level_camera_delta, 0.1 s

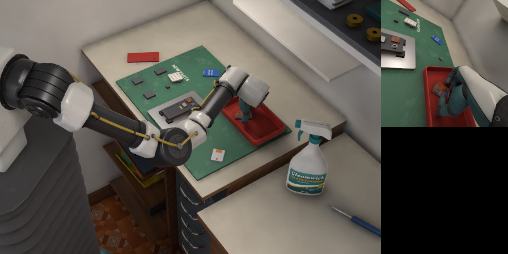R 157 1259 1239, 0 100 0, 6 0 100, 23, tips 17 20 107, 17 73 108, 6 43 74, -10 39 65, -22 39 59. Base. Camera 2172, -1 73 68, 100 1 0

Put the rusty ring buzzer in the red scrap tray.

R499500500500500500499t500503500i500498500m500500500r500501501l500500500 B500500500
